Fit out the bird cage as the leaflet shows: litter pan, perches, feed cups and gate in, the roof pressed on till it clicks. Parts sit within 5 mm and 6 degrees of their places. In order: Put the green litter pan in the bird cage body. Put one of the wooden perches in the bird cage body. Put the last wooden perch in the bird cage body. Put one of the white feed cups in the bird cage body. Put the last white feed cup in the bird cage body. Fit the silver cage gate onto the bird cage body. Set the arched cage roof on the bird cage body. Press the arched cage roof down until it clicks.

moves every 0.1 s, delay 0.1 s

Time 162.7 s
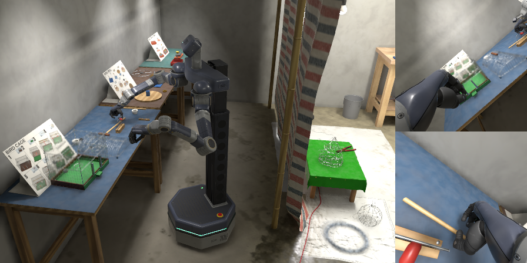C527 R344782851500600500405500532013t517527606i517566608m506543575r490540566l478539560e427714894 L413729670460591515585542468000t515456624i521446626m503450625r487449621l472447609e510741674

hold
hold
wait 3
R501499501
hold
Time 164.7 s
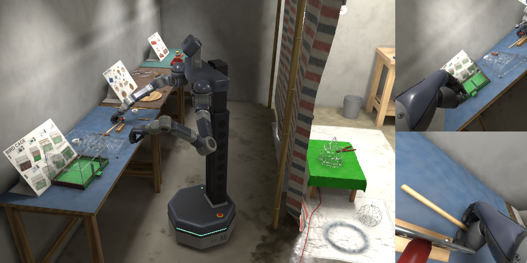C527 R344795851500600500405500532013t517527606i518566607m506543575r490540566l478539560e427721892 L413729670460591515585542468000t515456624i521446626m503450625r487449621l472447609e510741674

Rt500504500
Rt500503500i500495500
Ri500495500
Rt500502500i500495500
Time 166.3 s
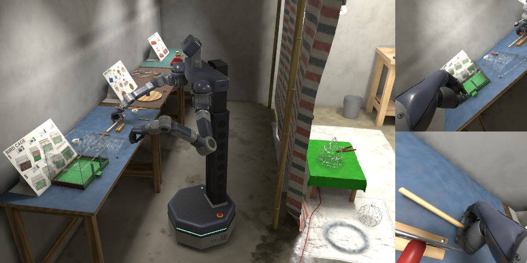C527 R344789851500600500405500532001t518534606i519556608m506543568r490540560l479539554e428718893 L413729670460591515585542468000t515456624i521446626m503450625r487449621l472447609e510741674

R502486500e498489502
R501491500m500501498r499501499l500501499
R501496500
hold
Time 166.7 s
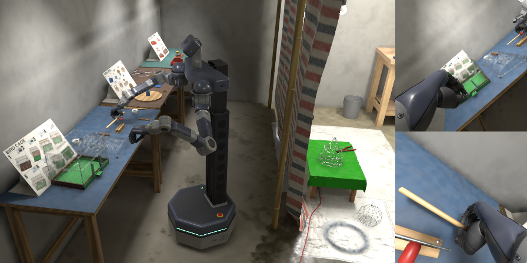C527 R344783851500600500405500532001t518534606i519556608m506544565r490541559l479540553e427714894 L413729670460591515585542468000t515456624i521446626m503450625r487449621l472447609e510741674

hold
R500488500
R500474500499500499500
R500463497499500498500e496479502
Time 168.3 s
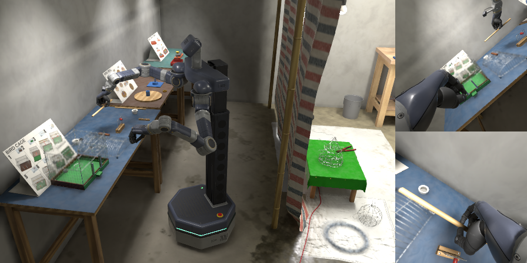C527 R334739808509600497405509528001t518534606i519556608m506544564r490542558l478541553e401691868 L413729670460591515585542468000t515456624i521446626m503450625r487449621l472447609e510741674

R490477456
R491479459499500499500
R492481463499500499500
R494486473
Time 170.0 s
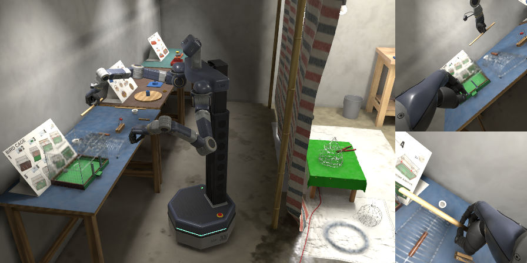C527 R327726780513599496405513527001t518534606i519556608m506544564r490542558l478541553e393685838 L413729669460591515585542468000t515456624i521446626m503450625r487449621l472447609e510741674

B508518500
B512528500
B515536500
B518544500
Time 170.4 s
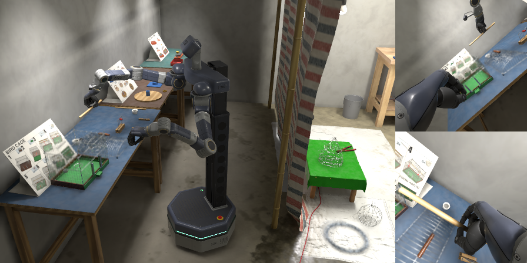C527 R327726771513599495405514527001t518534606i519556608m506544564r490542558l478541553e393685830 L412729660460591514585542468000t515456624i521446626m503450625r487449621l472447609e510741666

B521550501
B523555500
B525558500
B526561500
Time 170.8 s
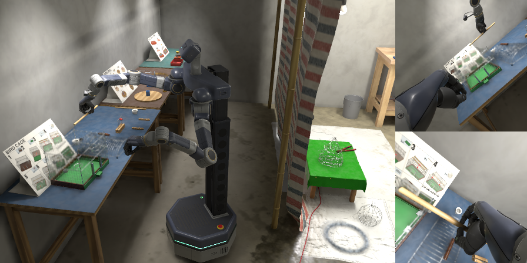C527 R326726745513599496405514527001t518534606i519556608m506544564r490542558l478541553e392685807 L412729635460591515585542468000t515456624i521446626m503450625r487449621l472447609e509741643

B526561501
B525560500
B524557500
B522553500
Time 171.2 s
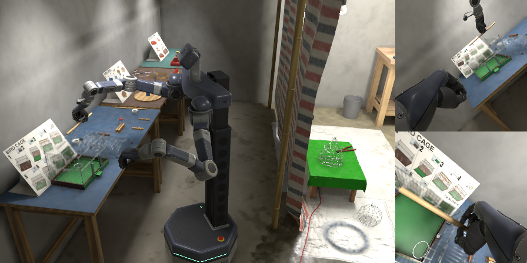C527 R325726715513599496405513527001t518534606i519556608m506544564r490542558l478541553e391685778 L411729605460591515585543468000t515456624i521446626m503450625r487449621l472447609e509741613

B520548500
B518541500
B514533500
B510524500
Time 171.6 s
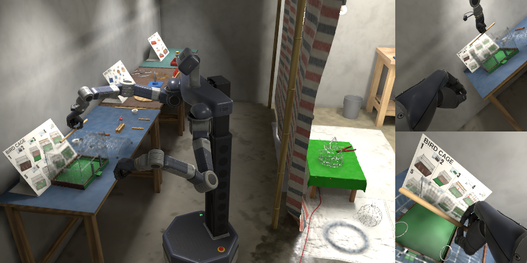C527 R325726693513599496405513527001t518534606i519556608m506544564r490542558l478541553e390684754 L411729583460590515585543468000t515456624i521446626m503450625r487449621l472447609e508741590

B506515500
B503506501
hold
hold
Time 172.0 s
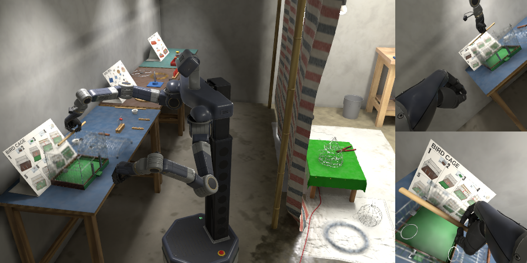C527 R325726687513599496404513526001t518534606i519556608m506544564r490542558l478541553e390685747 L411729577460590515585543468000t515456624i521446626m503450625r487449621l472447609e508741582

hold
hold
hold
hold
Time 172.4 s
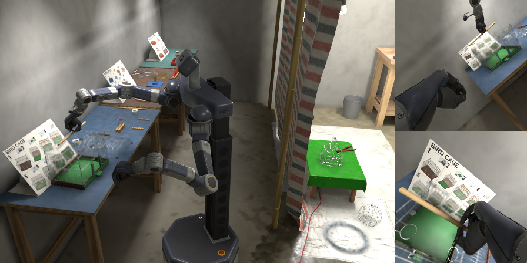C527 R324726687513599496404513526001t518534606i519556608m506544564r490542558l478541553e390685746 L411729577460591515585543468000t515456624i521446626m503450625r487449621l472447609e508741582

hold
hold
R502508505
R502516507500501500500
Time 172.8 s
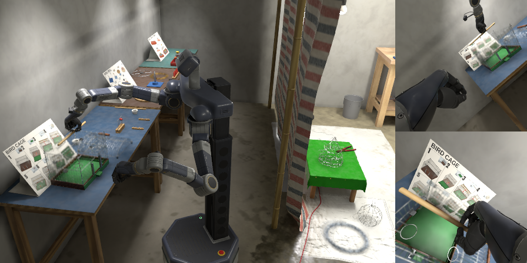C527 R325726688513599496404513526001t518534606i519556608m506544564r490542558l478541553e390685746 L411729577460591515585543468000t515456624i521446626m503450625r487449621l472447609e508741582

R502517508
R502513507499501500500
R502506504
R501502502
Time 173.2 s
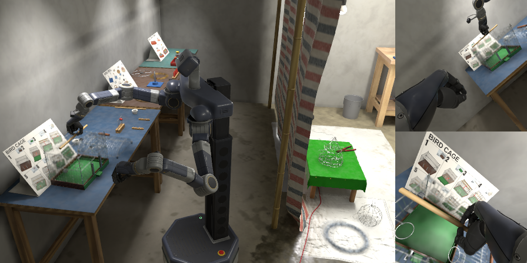C527 R325733690513599495405514528001t518534606i519556608m506544564r490542558l478541553e390688750 L410729577460591515585542468000t515456624i521446626m503450625r487449621l472447609e508741582

hold
R501500501
hold
hold
R502508501
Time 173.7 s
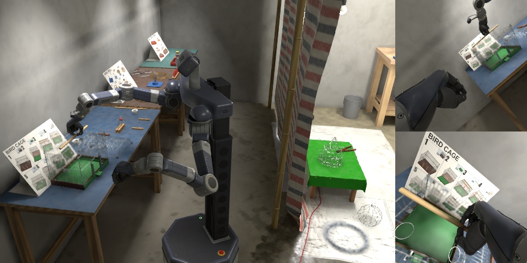C527 R325733690513599495405514528001t518534606i519556608m506544564r490542558l478541553e390689750 L411729577460591515585543468000t515456624i521446626m503450625r487449621l472447609e508741582

R502517501499500500500
R502525501e499513502
R502531501e499514501
R503534501e500516502
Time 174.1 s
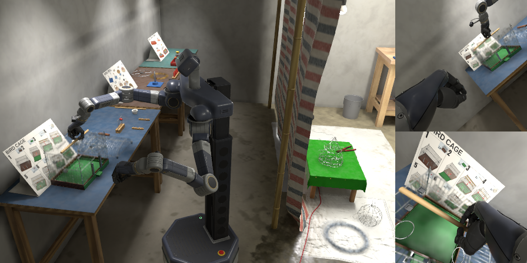C527 R325742690513599494405514528001t518534606i519556608m506544564r490542558l478541553e390692751 L411729577460591515585543468000t515456624i521446626m503450625r487449621l472447609e508741582

R503535501e500517501
R503535501
R503533500
R502525500
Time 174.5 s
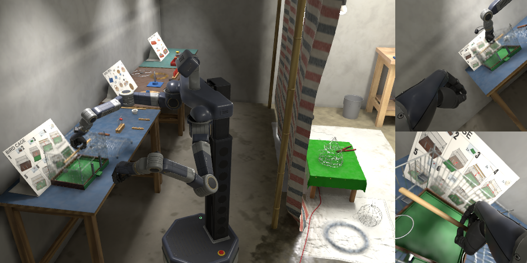C527 R326758690513599494405514528001t518534606i519556608m506544564r490542558l478541553e390700752 L411729577460591515585542468000t515456624i521446626m503450625r487449621l472447609e508741582

R501517501
R502509501
R501503501
R501500501
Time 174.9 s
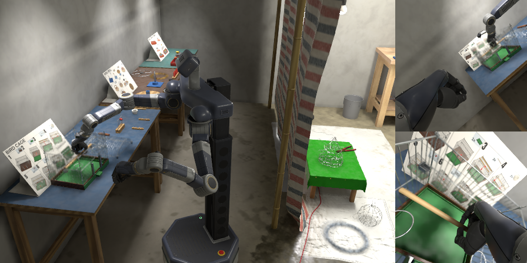C527 R327765690513599494405514528001t518534606i519556608m506544564r490542558l478541553e390705752 L411729577460591515585542468000t515456624i521446626m503450625r487449621l472447609e508741582

hold
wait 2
R500502501499499500500
R498504502
R498505503
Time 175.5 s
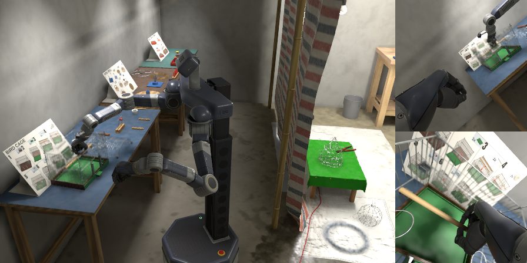C527 R327765690513599494405514527001t518534606i519556608m506544564r490542558l478541553e390705752 L411729577460591515585543468000t515456624i521446626m503450625r487449621l472447609e508741582

R498505503
R498505503
R499505502
R501503500
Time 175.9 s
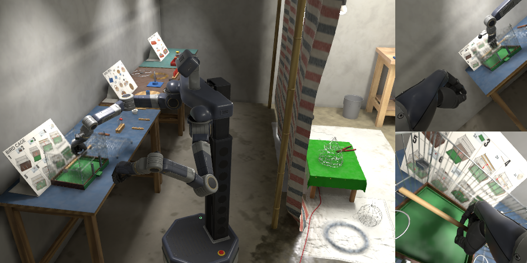C527 R325768691513599494405514527001t518534606i519556608m506544564r490542558l478541553e390707752 L411729577460591515585543468000t515456624i521446626m503450625r487449621l472447609e508741582

R502501499
R503500498e499497496
R503501498
R501501500
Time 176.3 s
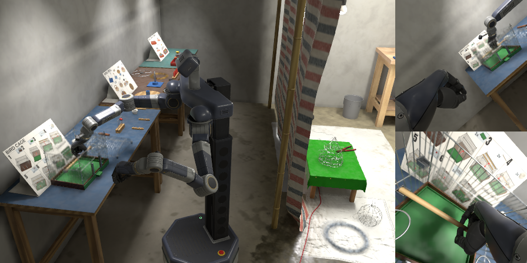C527 R325769690513599494405514527001t518534606i519556608m506544564r490542558l478541553e390707752 L411729577460591515585543468000t515456624i521446626m503450625r487449621l472447609e508741582

R501502502
R501501502
R500501502
R500500502
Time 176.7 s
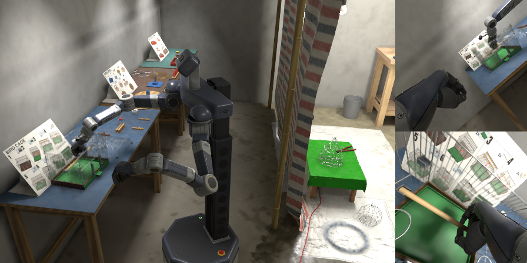C527 R325770690513599494405514527001t518534606i519556608m506544564r490542558l478541553e390707752 L411729577460591515585543468000t515456624i521446626m503450625r487449621l472447609e508741582

hold
hold
Rt500502499i500498499
Rt501500500i500499500
Rt500498500i500501500
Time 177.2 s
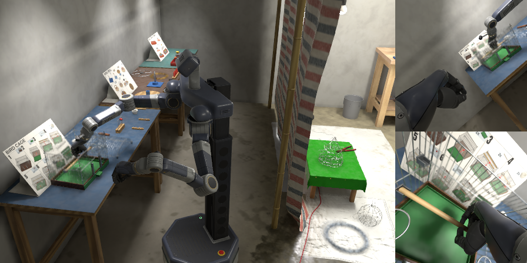C527 R325770690513599494405514527001t518534606i519556608m506544564r490542558l478541553e390707752 L411729577460591515585543468000t515456624i521446626m503450625r487449621l472447609e508741582

Rt500496501i500503500
Rt500496500i500504499
Rt499493500i499509500m500500503r500500502l500500502
Rt500495500i499508500m500499506l500499504
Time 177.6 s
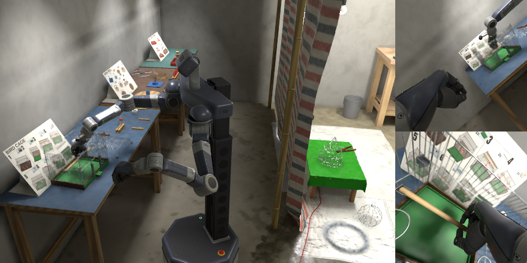C527 R325770690513599494405514527006t518531607i519559608m506544564r490542558l478541553e390707752 L411729577460591515585543468000t515456624i521446626m503450625r487449621l472447609e508741582

Rm500500506
Rm500500506r500500502l501499504
Rm500500504l501499503
R501495501t499501500r500500502l500500502
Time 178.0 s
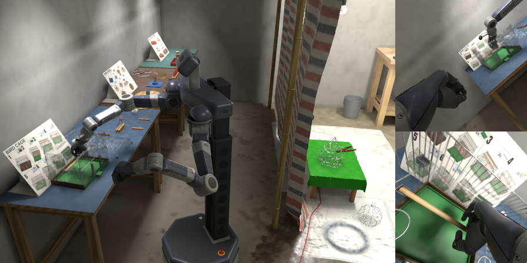C527 R325770690513599494405514527015t518526607i518567608m506544571r490541561l478539557e390707752 L411729577460591515585543468000t515456624i521446626m503450625r487449621l472447609e508741582

R501488501m500500502r500500502l500500502
R501482501m500500501r500500502
R501479501r500500502
R501472501
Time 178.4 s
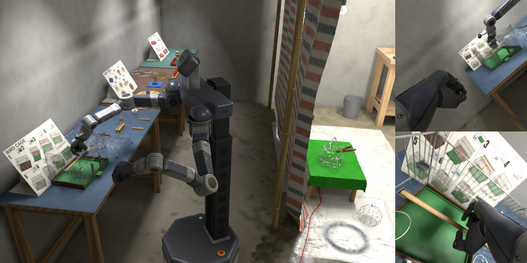C527 R325765690513599494405514527014t517526607i518567608m506544574r490541564l478539560e390705752 L411729577460591515585543468000t515456624i521446626m503450625r487449621l472447609e508741582

R501462501r500499501e498480498
R501454501r500499501e499474498
R501451501
R501452501r500500501
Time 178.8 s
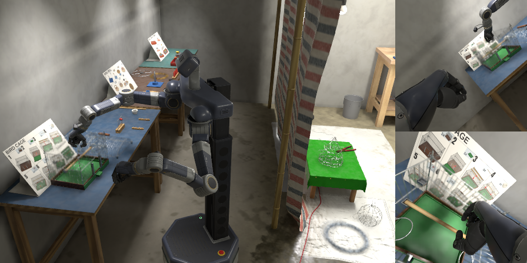C527 R325750690513599494405514527014t517527607i518567608m506544574r490541565l478539560e390697753 L410729577460591515585542468000t515456624i521446626m503450625r487449621l472447609e508741582

R501455500r500500501
R501462500
R501473501e500485493
R501484501e501489496
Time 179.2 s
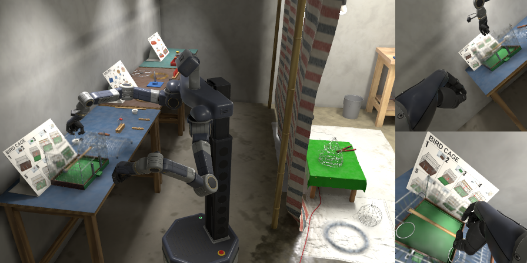C527 R325730690513599493405514527014t517527607i518567608m506544574r490540566l478539560e390688751 L411729577460591515585543468000t515456624i521446626m503450625r487449621l472447609e508741582

R501493501
R501498502
hold
hold
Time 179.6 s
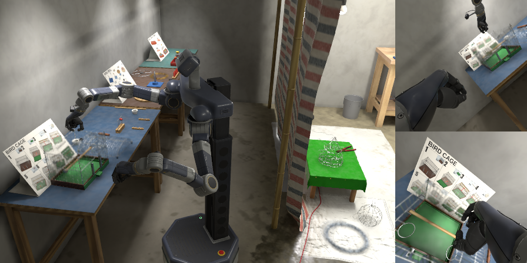C527 R325726690513599494405514527014t517527607i518567608m506544574r490540566l478539560e390685750 L411729577460591515585543468000t515456624i521446626m503450625r487449621l472447609e508741582

hold
Lt500498500i500499500
Lt500510503i500487503m501506493r501503497l501501500
Lt499526504i498471503m502512475r503514483l506508494
Lt498542501i497459500m503509459r503516462l510517476
Lt500543497i496468497m501501462r502507454l507514459
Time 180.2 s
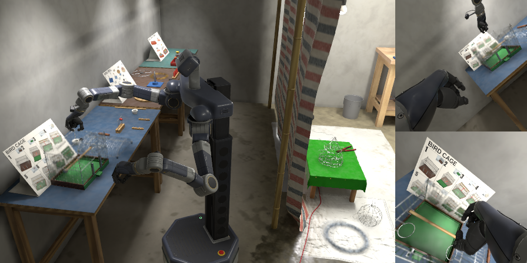C527 R325726690513599494405514527014t517527607i518567608m506544574r490540566l478539560e390685750 L411729577460591515585543468015t515473628i520425629m505461608r489460610l476453605e508741582

Lt501530496i496477495r500496466l501503461
Lt501517496r499494484
Lm500498497l499497492
Lt500504499m500498497l500500497
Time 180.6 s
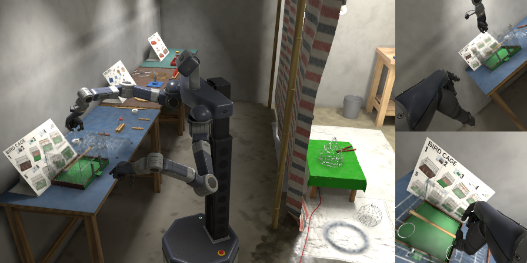C527 R325726690513599494405514527014t517527607i518567608m506544574r490540566l478539560e390685750 L411729577460591515585543468068t515510624i516395624m506459578r490460567l479461562e508741582

Ll500500498
R502499502500498501500 L501495501t500487501i499508501
R504500505499495502500 L501486501t500488502i499511502
R507500510498491504500 L501482501t500487501i500512501
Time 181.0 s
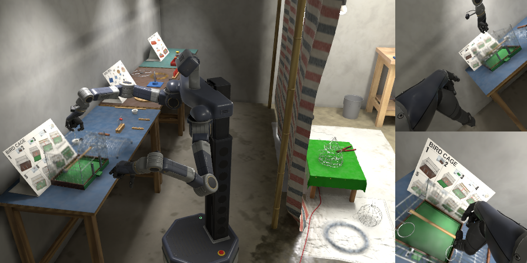C527 R326726691512599494404513524014t517527607i518567608m506544574r490540566l478539560e390685751 L411728577460591515585542468062t515505624i515400625m506457575r490460567l479461560e508741582

R510500514498487506500 L501483502t500491496i500512493
R513500516497485506500 L501488502t500490490i500511490
R514501516497484507500 L501494501t501488483i501512483
R513501516497483507500 Li502510488
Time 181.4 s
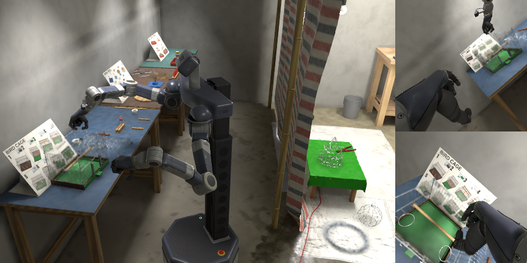C527 R330726696505600492400505504014t517527607i518567608m506544574r490540566l478539560e393688765 L411722577460591515585542468039t515491618i515417617m506457575r490460567l479461560e506737579

R513501516497483507500e517511536 Lt501489491i502510493
R513501517497483507500 Lt501489497i501510499
R513501517497483507500 Lt501490499i500505500
R513501517497484507500 Lt500498500i500505500
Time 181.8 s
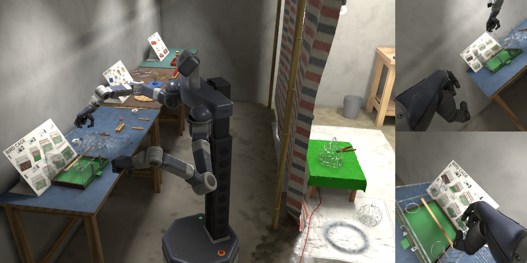C527 R335727703496599488403493478014t517527607i518567608m506544574r490540566l478539560e401693781 L411722577460591515585543468019t517477607i517430608m506457575r490460567l479461560e506737579

R513501516497484507500
R513501516497483507500
R513501517497483507500e524520522 Lt500498500
R513501517497483507500e524520519
